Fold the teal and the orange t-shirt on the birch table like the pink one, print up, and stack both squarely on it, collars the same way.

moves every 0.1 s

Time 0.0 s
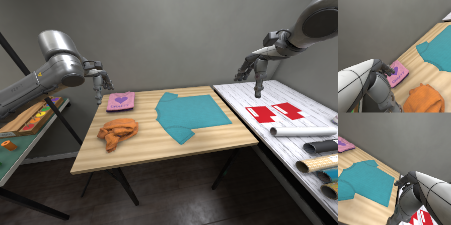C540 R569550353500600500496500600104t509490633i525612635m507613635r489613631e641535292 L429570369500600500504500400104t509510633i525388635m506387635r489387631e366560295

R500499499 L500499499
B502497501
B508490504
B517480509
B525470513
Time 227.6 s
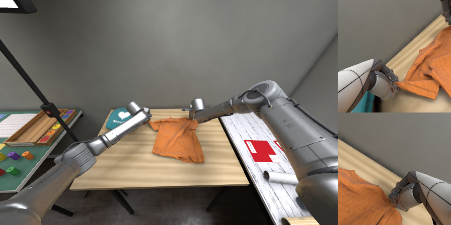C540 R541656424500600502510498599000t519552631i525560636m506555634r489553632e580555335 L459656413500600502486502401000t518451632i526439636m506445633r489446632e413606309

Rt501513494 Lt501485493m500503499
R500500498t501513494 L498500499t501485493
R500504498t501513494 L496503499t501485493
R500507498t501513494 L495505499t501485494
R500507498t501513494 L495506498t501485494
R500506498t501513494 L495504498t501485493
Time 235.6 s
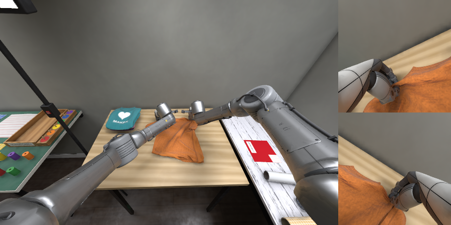C540 R541660424500600502510498599000t519552631i526560636m506555634r489553632e579559335 L485663421499600501538502407004t518456630i524438633m506434634r489434631e454601317

Rt501513494 L500499494t500492497i499506498m500504499r500503500
Rt501513494 L500499494t500491497i499507498
Rt501513494 L500499495t500491497i499508498m500504499r500503500
Rt501513494 L500499496t500490496
Rt501513494 L501499495t500489496i499509497m500504499r500502500
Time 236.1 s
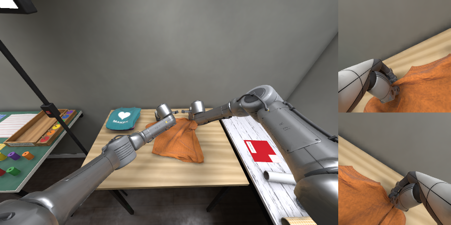C540 R541660424500600502510498599000t519552631i526560636m506555634r489553632e579559335 L485663419499600502538502407000t518454631i524438634m506438634r489439631e452603316

Rt501513494 L501500494t500489496i499510497m500504499r500502500
Rt501513494 L500500495t500488496
Rt501513494 Lt500488496m500504499r500502500
Rt501513494 Lt500487495i499511496m500505498
Rt501513494 L500500498t501487495i499512496r500502500
Rt501513494 Lt501487494
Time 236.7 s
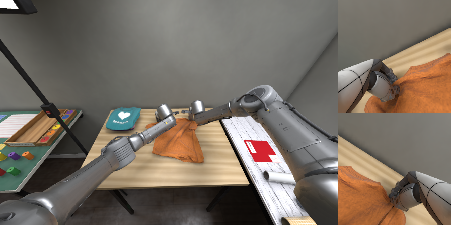C540 R541660424500600502510498599000t519552631i526560636m506555634r489553632e579559335 L486663418499600502538502407000t518454632i524438635m507439634r489442631e452604315

Rt501513494 Lt501487494m499505498
Rt501513494 Lt501486495r500501500
Rt501513494 Lt501486495
Rt501513494 Lt501486494i498512496m500505498
R500498498t501513494 L500499498t501486494m500506498
R500492496501500500500t501513494 L500493496500501500500t501486494r500501500
R501485493t501513494 L500485495501502501500t501485494i498513495
R501481490502500500500t501513494e508485499 L500479494502503501500t501485494e488499502
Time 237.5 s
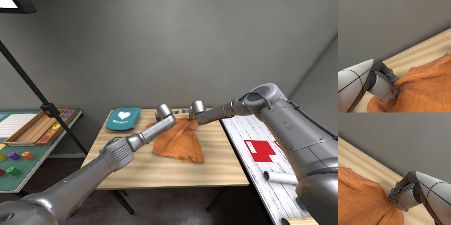C540 R541657423500600503510497599000t519552631i526560636m506555634r489553632e582556334 L486660417499600502536503407000t518454632i524439635m506440634r489444632e449605315

R500480489t501513494 L500478494502503500500t501484494m500506498
R500481489501500500500t501513494 L500479494501502500500t501484494
R501480490502500500500t501513494 L499479494501502501500t501484493r500501500
R501480489502500500500t501513494 L500478493502503501500t501484493i498514495
R502478489502500500500t501513494 L500477492502503500500t501484493m500506497
